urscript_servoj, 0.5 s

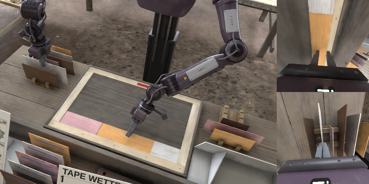R joints 96 73 -126 88 -59 3 15, 423 -474 97, 0 1 -100, -100 1 0, 2. L joints 45 29 -80 78 -14 -33 1, 600 42 31, 61 -27 -74, 77 -1 64, 24. Torso joints 858. Base. Camera 1226 204 979, -67 -16 -73, -32 94 9
servoj([1.6708, 1.2807, -2.1957, 1.5386, -1.0339, 0.0479, 0.2665]) # right
rq_move(251) # right
servoj([0.7791, 0.5064, -1.3945, 1.3585, -0.2484, -0.5841, 0.0256]) # left
rq_move(200) # left
set_torso([0.858])
set_base([0.000, 0.000, 0.0000])

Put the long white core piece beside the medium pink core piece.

servoj([1.7004, 1.2392, -2.1075, 1.7599, -1.1480, -0.0319, 0.5071]) # right
rq_move(255) # right
servoj([0.7749, 0.7667, -1.2941, 1.7033, -0.5110, -0.6588, 0.2097]) # left
set_base([0.000, 0.000, -0.0003])
